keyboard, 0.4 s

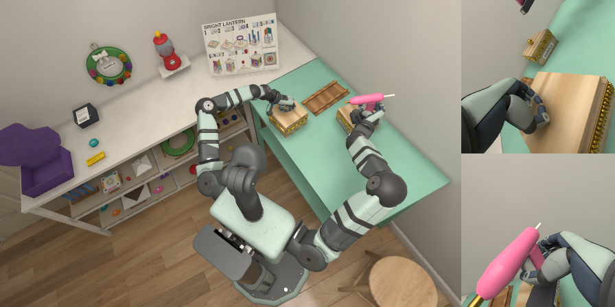R 372 905 649, -3 32 95, 100 -1 4, 45, tips 12 9 104, 17 66 106, 3 66 105, -11 66 102. L 75 1080 799, 6 100 3, -99 6 -13, 0, tips 14 -29 90, 16 -45 92, 6 -36 54, -8 -32 49. Base. Camera 1173, -18 86 47, 98 20 0

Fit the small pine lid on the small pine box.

R> x15 L> a1 f3 s4
